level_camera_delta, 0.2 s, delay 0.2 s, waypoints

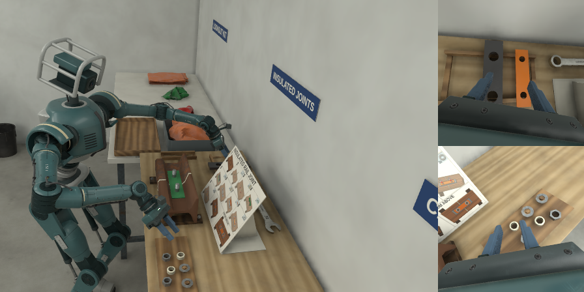R -90 906 1059, 68 69 -24, -34 1 -94, 36. L 127 899 1704, 57 82 0, 2 -2 -100, 72. Base. Camera 1018, 4 45 89, 100 -9 0

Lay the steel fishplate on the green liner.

R500500500500500500499 L518522544501479499500 B500500500
